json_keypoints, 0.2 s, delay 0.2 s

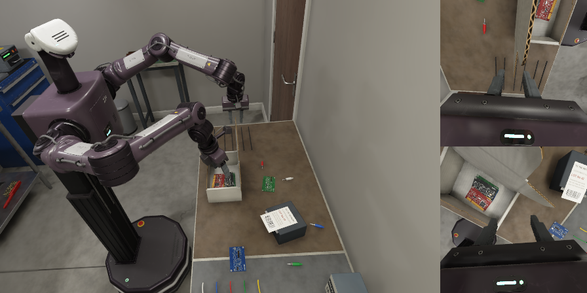R 552 -128 216, 24 6 -97, 60 -79 10, 63. L 625 138 249, -1 9 -100, -100 0 1, 34. Base. Camera 605 -809 929, -5 75 -66, 100 -1 -9
{"right": {"points": [523.7, -135.2, 332.7, 527.2, -95.3, 212.3, 576.9, -160.9, 220.4]}, "left": {"points": [626.9, 127.8, 368.9, 598.3, 138.4, 249.8, 652.1, 138.5, 249.0]}, "base": [0.0, 0.0, 0.000]}

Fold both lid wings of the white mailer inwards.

{"right": {"points": [544.1, -154.9, 354.2, 534.9, -129.9, 232.2, 589.5, -171.1, 239.1]}, "left": {"points": [626.6, 130.6, 368.5, 599.0, 141.2, 249.1, 652.8, 141.2, 248.8]}, "base": [0.2, -0.2, 0.000]}
